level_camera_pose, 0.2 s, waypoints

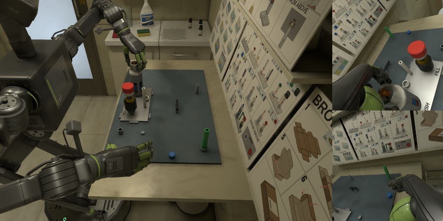R -108 494 399, 1 57 82, 100 1 -2, 96, tips 15 -12 123, 21 106 124, 4 106 125, -13 107 122, -28 104 102. L -141 494 846, 0 100 1, -80 -1 60, 48, tips 15 -15 125, 24 -78 125, 6 -78 125, -10 -40 65, -22 -40 58. Base. Camera 674, 0 67 74, 100 0 0
R473623350501557582600501498096t500500500i500500500m500500500r500500500l500500500 L465623462500600501420499560048t500500500i500500500m500500500r500500500l500500500 B500500500

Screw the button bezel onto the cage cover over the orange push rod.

L465623462500600501402500521048t500500499l501500501
